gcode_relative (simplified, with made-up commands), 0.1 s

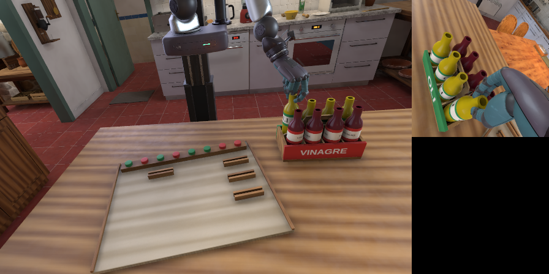R 432 385 205, 0 1 -100, 74 67 1, 15, tips 15 29 124, 24 58 125, 6 61 125, -10 42 56, -22 42 51. Base. Camera 1122 165 559, -81 -11 -58, -5 99 -12

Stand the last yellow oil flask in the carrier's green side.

G91 G1 X-0.2 Y-0.2 Z-2.5 A0.0 B0.0 C0.0 S0.4
